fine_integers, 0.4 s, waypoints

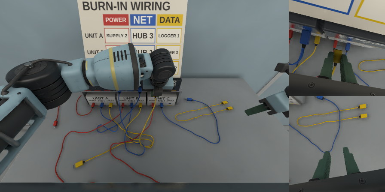R 410 -384 199, 30 11 -95, 34 -94 0, 28. L 538 -50 146, 32 0 -95, 0 -100 0, 16. Base. Head 0 48. Camera 164 0 548, 67 0 -74, 0 -100 0
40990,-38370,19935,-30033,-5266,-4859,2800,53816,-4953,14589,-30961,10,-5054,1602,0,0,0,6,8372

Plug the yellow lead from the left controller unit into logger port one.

41002,-38344,19949,-30034,-5266,-4858,2800,55514,-4557,14775,-30963,-9,-5060,2,-1,0,0,0,8370
